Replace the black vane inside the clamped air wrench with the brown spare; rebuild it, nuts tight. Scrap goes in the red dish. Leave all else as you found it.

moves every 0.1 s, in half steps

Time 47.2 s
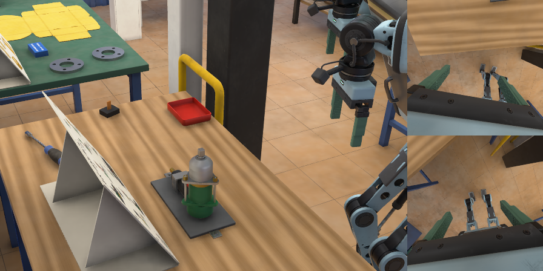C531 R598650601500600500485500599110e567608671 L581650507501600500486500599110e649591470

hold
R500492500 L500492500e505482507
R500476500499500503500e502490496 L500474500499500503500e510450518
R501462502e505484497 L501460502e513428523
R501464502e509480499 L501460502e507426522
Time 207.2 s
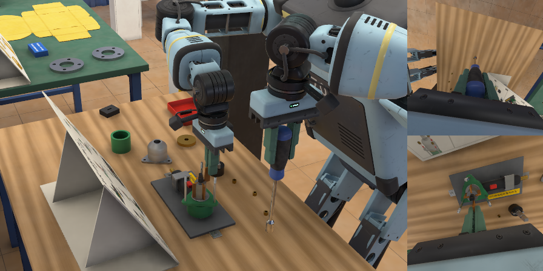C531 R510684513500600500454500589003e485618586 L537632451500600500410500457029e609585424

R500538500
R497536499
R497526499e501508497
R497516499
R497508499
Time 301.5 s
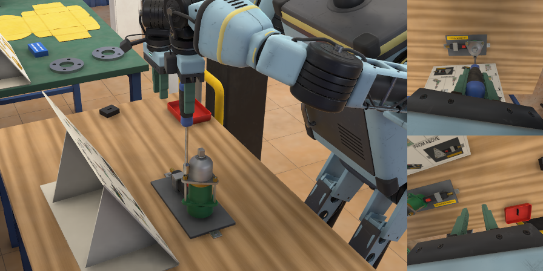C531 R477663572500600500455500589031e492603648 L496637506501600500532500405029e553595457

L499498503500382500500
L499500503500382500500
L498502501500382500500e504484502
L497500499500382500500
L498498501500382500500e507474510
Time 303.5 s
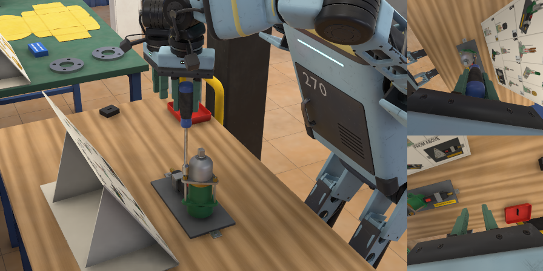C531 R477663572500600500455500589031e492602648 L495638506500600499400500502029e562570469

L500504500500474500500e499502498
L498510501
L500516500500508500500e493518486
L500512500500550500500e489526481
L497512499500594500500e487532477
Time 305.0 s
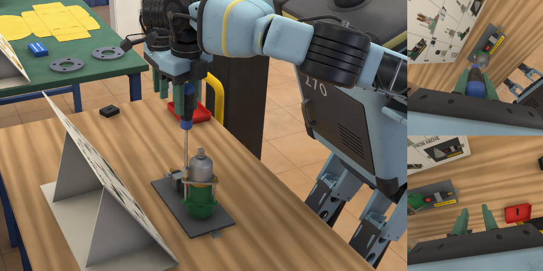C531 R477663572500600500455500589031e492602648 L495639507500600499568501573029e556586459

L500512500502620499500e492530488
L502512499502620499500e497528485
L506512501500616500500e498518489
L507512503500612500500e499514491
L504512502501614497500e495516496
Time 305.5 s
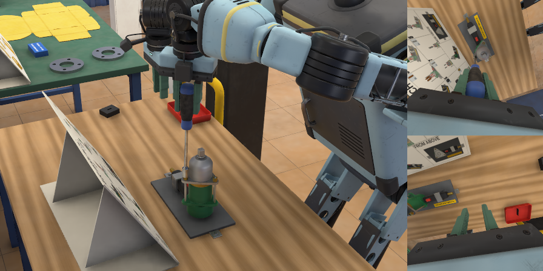C531 R477663572500600500455500589031e492602648 L496639507499600500597501475029e555591457

L501512502501618497500e492520496
Re502494499 L500512500501622497500e492526496
L499512498501620497500e489528498
L499514496501620497500e494526495
L501514494501620497500e495524493
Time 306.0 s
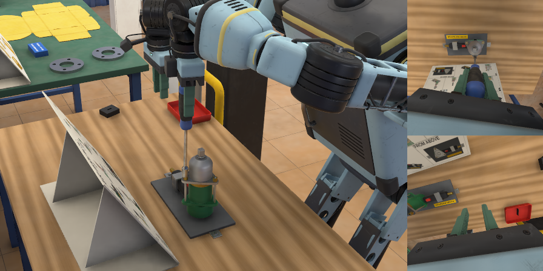C531 R477663572500600500455500589031e492602648 L496639506500600500522500402029e553595457

L502514496499620498500e497524492
L501514497499618498500e495522496
L501514497499582498500e496516498
L502514499501534497500e497508499
hold
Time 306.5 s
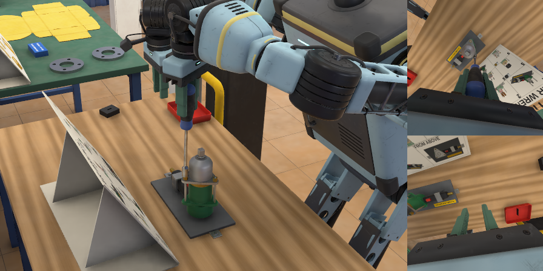C531 R477663572500600500455500589031e492602648 L496639506500600500445500416029e553598456

hold
L502500499
L501490497501494497500
L500486500499456498500
L501488502500412500500e503480505
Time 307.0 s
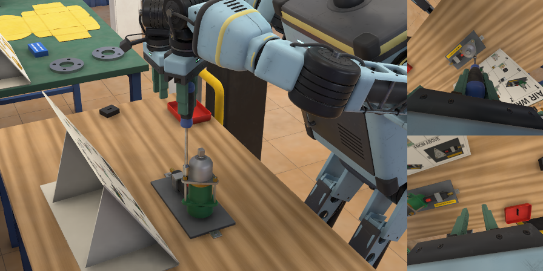C531 R477663572500600500455500589031e492602648 L496638506501600500457500410029e553597457

L501494502500392500500e506484501
L498498501500390500500
L499502503500390500500e506486501
L499500503500390500500
L498500501500388500500e506482501
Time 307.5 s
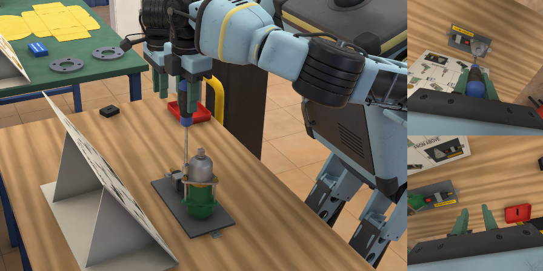C531 R477663572500600500455500589031e492601648 L496637506500600500564500423029e554593457

L498502501500388500500e505482504
Re498498501 L498500501500388500500e508478504
L498500501500390500500
L497502499500388500500e506482505
L497500499500388500500
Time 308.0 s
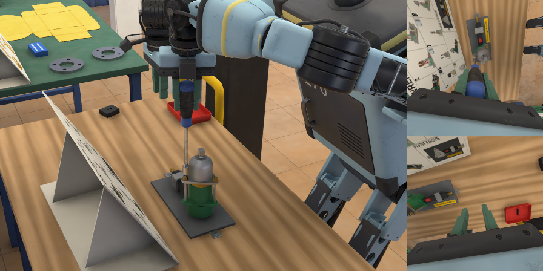C531 R477663572500600500455500589031e492602648 L495637506500600500598500517029e556588459

L499500498500390500500e509478506
L500500500501390502500
L498500501501388502500e508476509
L499500498502388499500
L499500498502390499500e510476510
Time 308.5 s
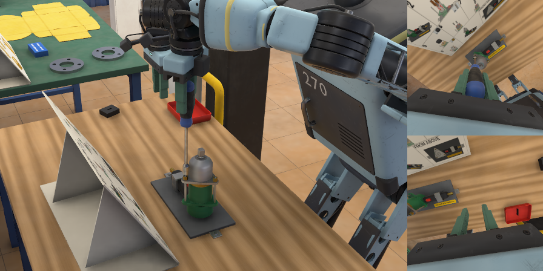C531 R477663572500600500455500589031e492602648 L495638506500600500535500594029e557582461

L499502498500390500500
L501500497500388500500e507476514
L501500497501396502500
L502502499500436500500e506486508
L500506500500478500500
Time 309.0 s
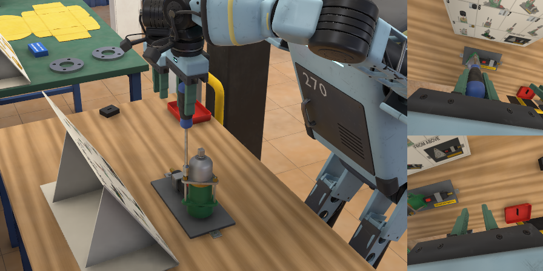C531 R477663572500600500455500589031e492602648 L495638506500600499456501590029e559577464

L498512501
L500516500500508500500
L500510500500548500500e494514492
L500504500500592500500e494520487
L503500501500612500500
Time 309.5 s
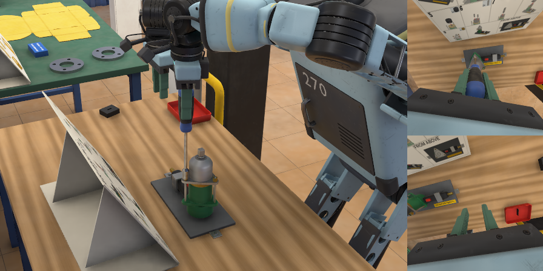C531 R477663572500600500455500589031e492602648 L495641506499600500490500599029e558579462

L504500502499614498500e493526486
L502500503499616498500
L501502504499614498500e491522494
L499502503499616498500
L498502501499616498500e493524493
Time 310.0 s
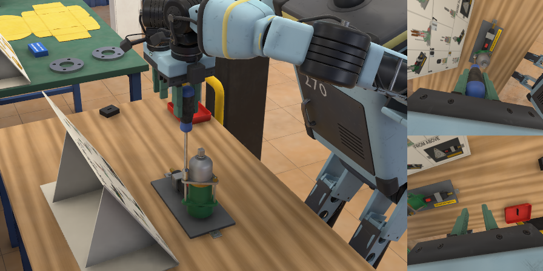C531 R477663572500600500455500589031e492602648 L495641507499600500589501546029e556586459

L501502497500616500500
L502502496500616500500e498518489
L503502498500616500500
L504502499500616500500
L504502499498616501500e494520495
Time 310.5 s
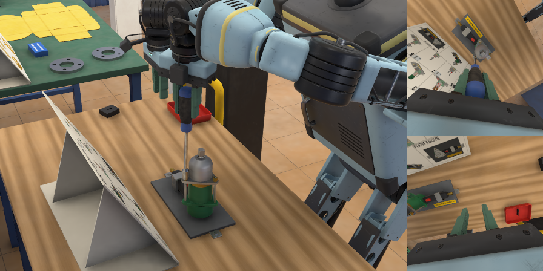C531 R477663572500600500455500589031e492602648 L496641506500600501582501443029e555592457

L503502501499616498500
L500502500499616498500e494518499
L500502500499618498500
L501502497500616500500e496514498
L502502496500608500500
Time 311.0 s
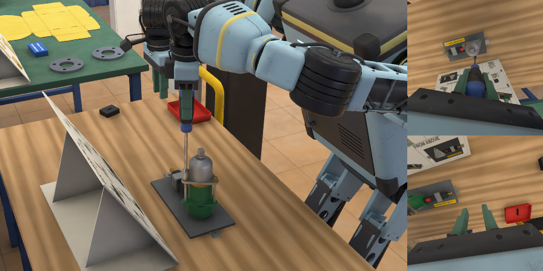C531 R477663572500600500455500589031e492602648 L496641506500600500489500401029e553597456

L502502499500570500500
L502502499
hold
hold
hold
L500490500
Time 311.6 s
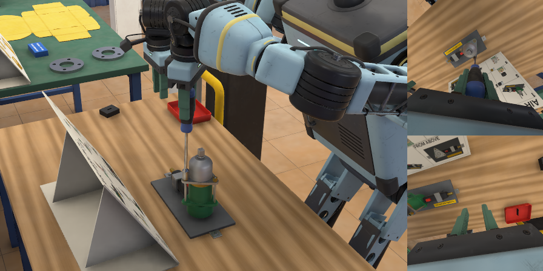C531 R477663572500600500455500589031e492602648 L496641506500600500469500405029e553598456

L500478500499494498500
L500474500499452498500e505478507
L499478503500408500500e506470508
L497496507500388500500e505480507
L491496508500386500500
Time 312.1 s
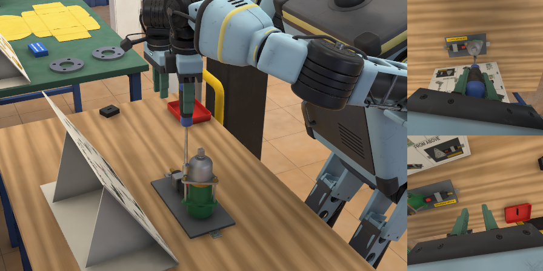C531 R477662572500600500455500589031e492602648 L496637506501600500514500401029e554593458

L486498512500384500500e495482518
L486494519500386500500e496478522
Re498496501 L488492525500386500500e496476527
L493494529500384500500e496478527
L497494531500386500500e498478526
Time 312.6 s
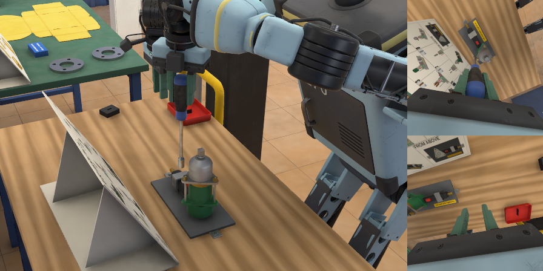C531 R477663572500600500455500589031e492601648 L493636511500600500594500467029e552588464

L503496532501390502500e500474524
L510496532501390502500e505470521
L518498529500390500500e507472517
L521500524502390499500e511472512
L524502517502390499500e516468509
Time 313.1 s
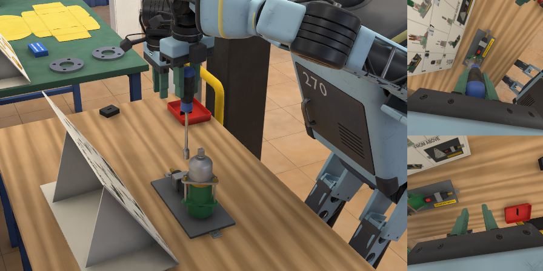C531 R477663572500600500455500589031e492602648 L496635520499600500569501572029e554581469

L526502509500388500500e519468504
L528502505500386500500e524464503
L526506499503384501500e525462505
L523504494503386501500e526462506
L517502493500384500500e522466511
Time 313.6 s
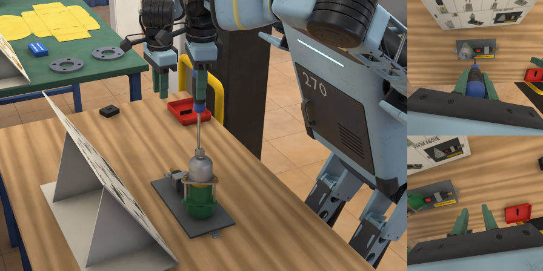C531 R477663572500600500455500589031e492602648 L503637521499600500470500595029e560571470

L513502494500384500500e520466518
L507500495500384500500e520466525
L505500497502384499500e519468531
L502500499502386499500
L503496501500388500500e516470538
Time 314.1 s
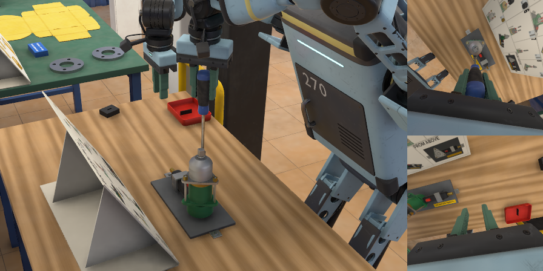C531 R477663572500600500455500589031e492602648 L504637520500600500402501517029e565562477

L502498499498420501500
L500498500498466501500
L500500500500492500500
hold
hold
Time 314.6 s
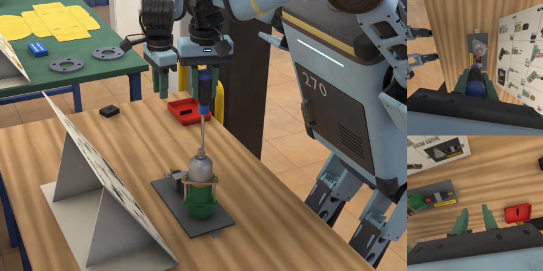C531 R477663572500600500455500589031e492602648 L505637520500600499402500481029e567559481

hold
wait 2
L500504500
L498508501e494510487
L498514501e490514482
L500516500503508501500e488518479
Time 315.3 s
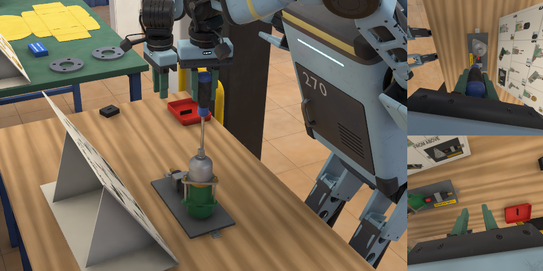C531 R477663572500600500455500589031e492602648 L505639520500600499402500482029e565561479

L501512502502550499500e477546448
L498512501500594500500e467564438
L494510499502612499500e474554452
L494506499503618498500e479544469
L496500501503618501500
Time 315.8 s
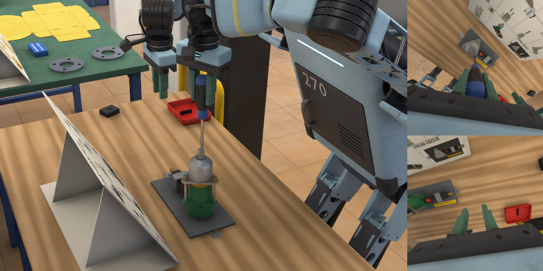C531 R477663572500600500455500589031e492602648 L504640520501600499425501566029e559573468

L497500499501616502500e489532476
L500500500501616502500
L503500501501616502500e490528482
L502500503501618502500
L502500506500618500500e489528491
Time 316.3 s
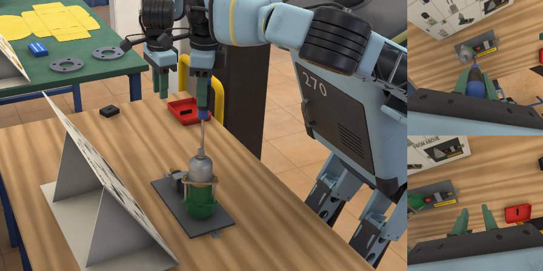C531 R477663572500600500455500589031e492602648 L504640520499600500525500597029e556582463

L499500506500618500500
L501500504500616500500
L499500503500616500500e490528492
L500500500503616501500
L502500499503614501500e498518489
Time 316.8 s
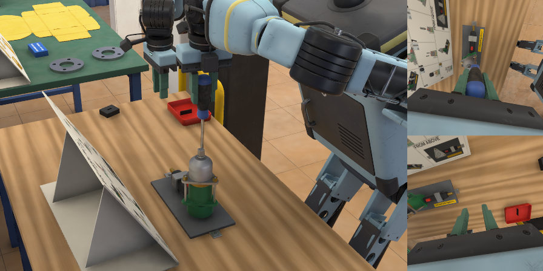C531 R477663572500600500455500589031e492602648 L504640520500600501597500522029e553590461

L503500498501610502500e500508493
L504500499498610501500
L504500502498614501500e493520497
L502502503500616500500
L501500502500616500500e493518500
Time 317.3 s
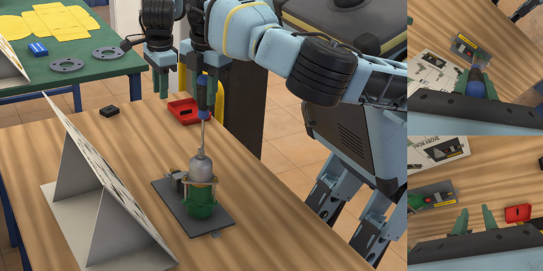C531 R477663572500600500455500589031e492602648 L505640521500600500567500426029e552594460

L500500500500616500500
L499500498502618499500
L499502498502618499500e497520495
L501500497501614502500
L502500499501578502500
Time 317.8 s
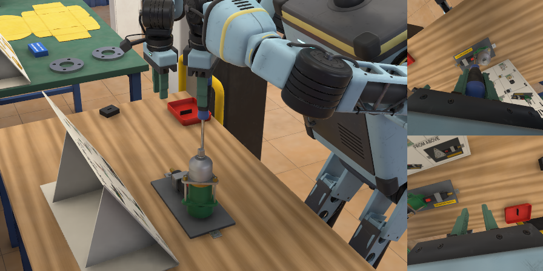C531 R477663572500600500455500589031e492602648 L505640520500600500468500405029e550599460

L500500500500530500500
L500500500502506499500
hold
hold
L501488502
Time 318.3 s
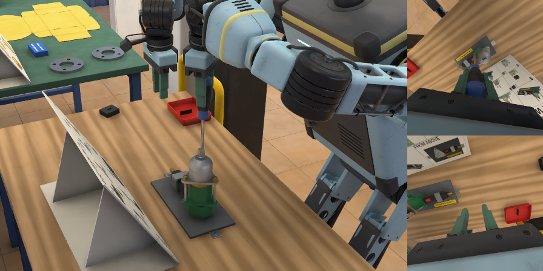C531 R477663572500600500455500589031e492602648 L505640520501600500463500407029e550600459

L501476502500492500500
L501478502500450500500e507476503
L501488502502406499500e507474503
L499496503500386500500e505478504
L499500503500382500500
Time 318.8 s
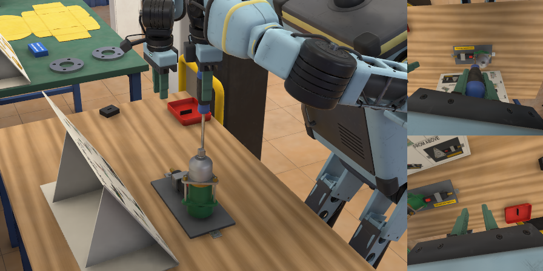C531 R477663572500600500455500589031e492602648 L505637520501600501520500402029e551595460

L498498501500384500500e507478503
L498498501502384499500
L498500501502382499500e507476503
L498502501500380500500
L497498499500382500500e512468507
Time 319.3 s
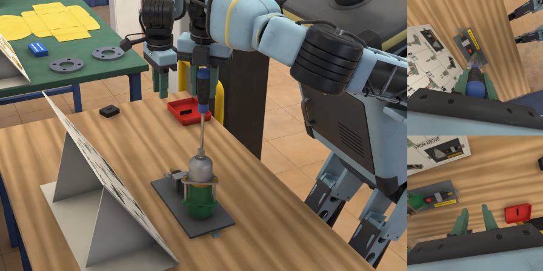C531 R477663572500600500455500589031e492601648 L505637521499600501599501485029e553589461

L497502499501384497500
L497498499502382499500e508474509
L498498501500382500500
L499500498500382500500e511472509
L499500498502384499500e513466513
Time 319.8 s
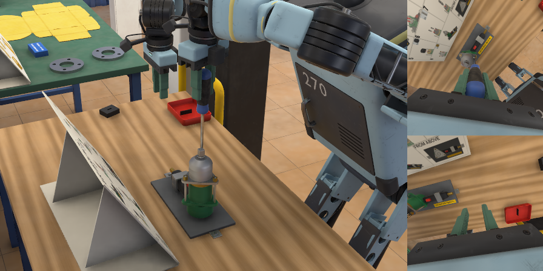C531 R477663572500600500455500589031e492602648 L504637520499600500558500582029e556582463

L501500497502384499500
L501500497500382500500
L501500497500380500500e513470515
L501498497502382499500e518462519
L502498499502382499500
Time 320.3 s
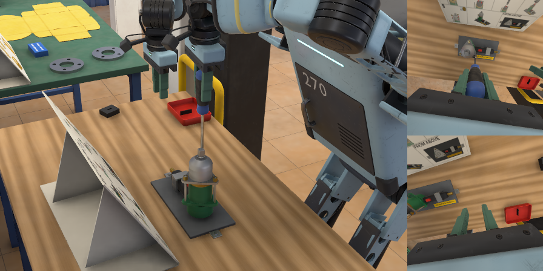C531 R477663572500600500455500589031e492602648 L504637520500600500453500588029e560573467

L502500499500382500500
L502502499500382500500e515466526
L502500499500382500500
L503498501500382500500e518464534
L503500501502392499500
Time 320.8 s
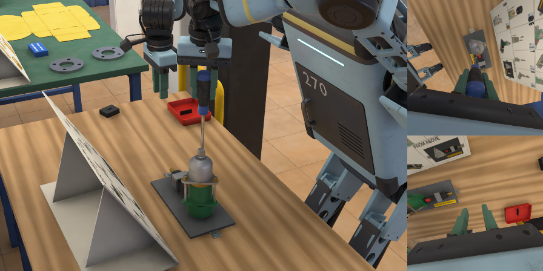C531 R477663572500600500455500589031e492602648 L505637520500600500400500498029e564565474

L500502500500432500500
L500506500500474500500
L500512500e495510489
L500514500500508500500e487524477
L499512498500550500500e478542461
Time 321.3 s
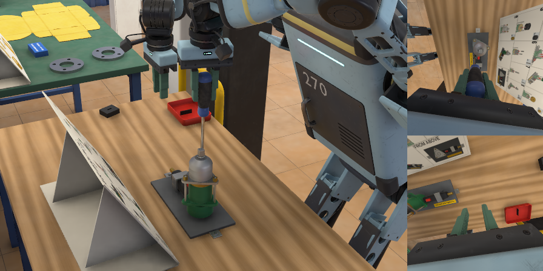C531 R477663572500600500455500589031e492602648 L505639520500600499401500484029e564565475

L496512498500594500500e476548458
L497512495500614500500e481544465
L498512497500618500500e484540470
L499512498500618500500e486536476
L499512503498620501500e485534481
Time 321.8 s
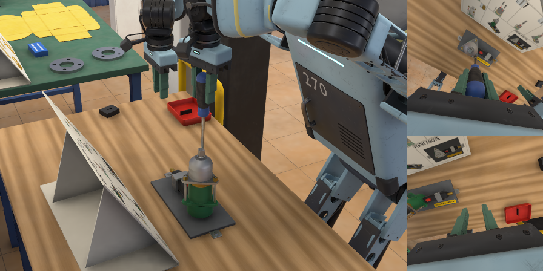C531 R477663572500600500455500589031e492602648 L504639520500600500437500578029e559575466

L498512504498620501500e483538482
L496512505500620500500e484538484
L494512502502620499500e484538487
L496512501503618501500e487536485
L498512501503620501500e489536483
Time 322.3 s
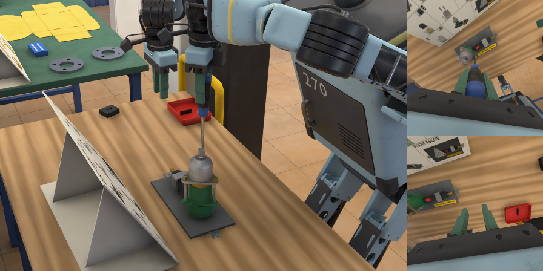C531 R477663572500600500455500589031e492602648 L504639520500600500540500591029e555583463

L500512500501620502500e490534485
L501512502501620502500e491532487
L504512502501618502500e490530490
L502512503500614500500e493524493
L501512504502612499500e493518497
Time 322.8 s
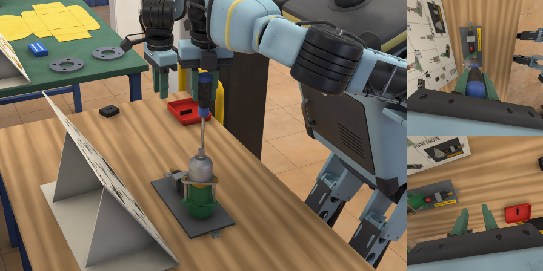C531 R477663572500600500455500589031e492602648 L505639521499600500600501507029e553589461

L501512504502614499500e492520496
L499512503502618499500e493530493
L499514498502618499500e493532490
L501514497502620499500e493532490
L502514496502620499500e495532489
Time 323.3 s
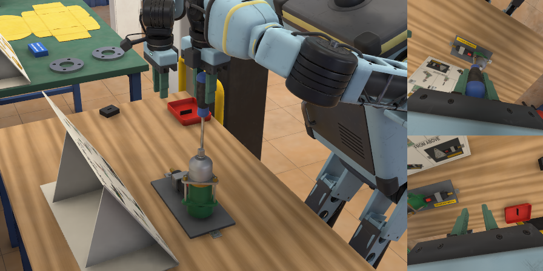C531 R477662572500600499455500589031e492602648 L505639520500600500562500422029e552594460

L503514498502620499500e494530492
L503514498500618500500e495526493
L503514501499618498500e493526497
L500514500499620498500e493528497
L499514498499616498500e493524500
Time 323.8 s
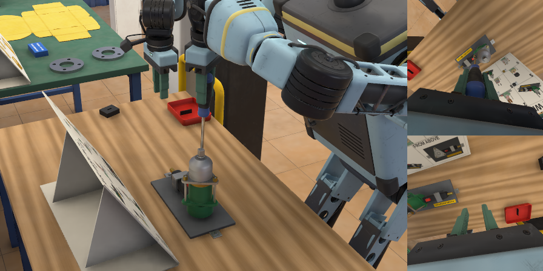C531 R477663572500600500455500589031e492602648 L505639520499600499449499414029e550600460

L498514497501580497500e496520498
L499514498501534497500e497512499
hold
hold
L499502498
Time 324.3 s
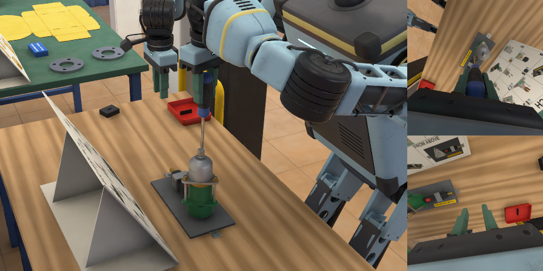C531 R477663572500600500455500589031e492602648 L505639520500600500429500429029e550601460

L499490498501494497500
L500486500502454499500
L501488502500410500500e506480501
L501496502500390500500e507476500
L501498502500386500500
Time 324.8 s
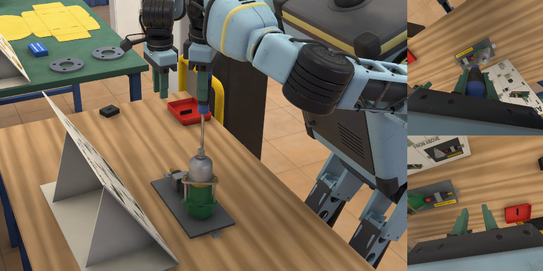C531 R477663572500600500455500589031e492602648 L505637520500600500488500401029e551597460

L501500502500386500500
L499500503502386499500e505478504
L499500503502386499500
L498500501500386500500e507478503
L498500501499386498500
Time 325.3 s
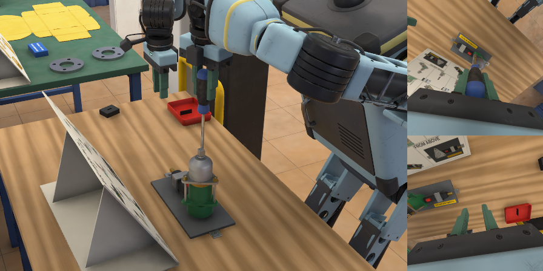C531 R477662572500600500455500589031e492602648 L505637521500600500581500442029e552592460

L497500502502386499500e506476508
L498502501502386499500
L497500499500386500500e512472504
L499500498500386500500
L497498499502386499500e508474509
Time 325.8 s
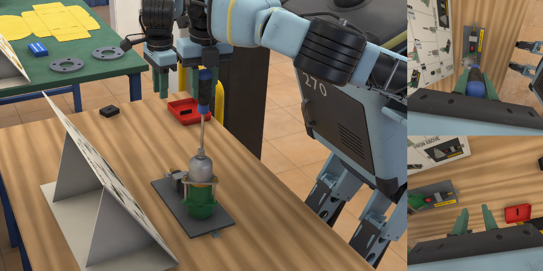C531 R477663572500600500455500589031e492602648 L504637521500600500590500544029e555586462

L497502499502386499500
L499500498500386500500e511472509
L501500497500386500500
L499500498502386499500e513468513
L500502500502386499500
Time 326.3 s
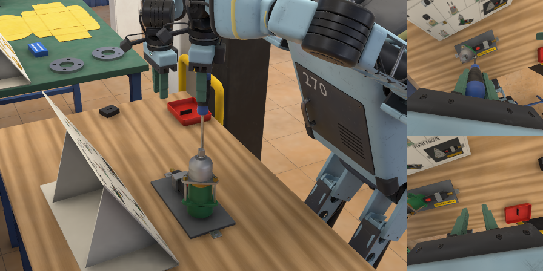C531 R477663572500600500455500589031e492602648 L504638520500600500514500599029e557578465

L501498497500386500500
L501500497500386500500e514470517
L501500497502386499500
L502500499502386499500e516466523
L502500499500386500500
